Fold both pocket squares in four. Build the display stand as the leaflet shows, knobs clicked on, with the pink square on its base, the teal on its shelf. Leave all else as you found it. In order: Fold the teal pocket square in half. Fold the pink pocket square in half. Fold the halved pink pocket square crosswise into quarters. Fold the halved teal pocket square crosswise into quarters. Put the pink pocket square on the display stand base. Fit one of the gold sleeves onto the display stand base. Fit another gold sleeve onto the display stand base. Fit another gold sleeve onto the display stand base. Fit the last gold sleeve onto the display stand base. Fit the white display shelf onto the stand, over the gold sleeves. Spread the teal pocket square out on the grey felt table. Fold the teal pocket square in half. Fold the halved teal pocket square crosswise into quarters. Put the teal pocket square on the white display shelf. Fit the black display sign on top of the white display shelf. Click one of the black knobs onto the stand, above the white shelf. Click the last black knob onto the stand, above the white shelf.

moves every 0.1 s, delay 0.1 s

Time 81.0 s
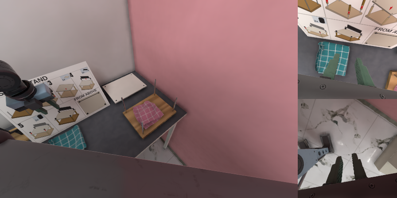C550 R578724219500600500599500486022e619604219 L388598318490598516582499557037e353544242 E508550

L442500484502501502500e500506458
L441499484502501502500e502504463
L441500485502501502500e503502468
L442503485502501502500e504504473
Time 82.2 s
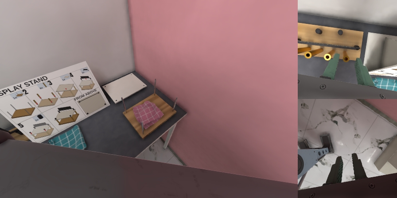C550 R578724219500600500599500486022e619604219 L318610298487597522584499555037e355548215 E508550

L500500500
hold
L501502501
L505508501
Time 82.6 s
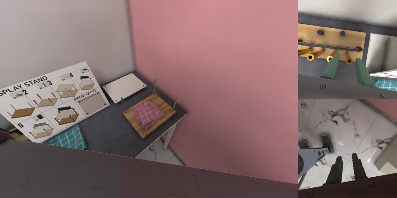C550 R578724219500600500599500486022e619604219 L317610298486597522584500555037e355548215 E508550

L508515500
L506521500
L504525500
L502522500
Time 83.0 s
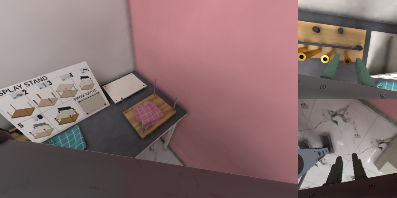C550 R578724219500600500599500486022e619604219 L319618298486597522584500555037e355548215 E508550

L500515500
L500507500
hold
hold
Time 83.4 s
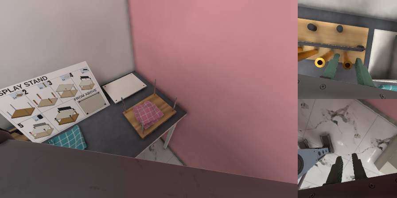C550 R578724219500600500599500486022e619604219 L319623298486597522584500554037e355548216 E508550

L500500500500500500463
hold
hold
hold
L500500500
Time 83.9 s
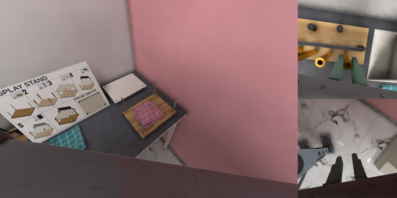C550 R578724219500600500599500486022e619604219 L319623298486597522584500554017e355548216 E508550

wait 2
L500484500e501503495
L502468501
L514460502500502500500
L529460503500504500500
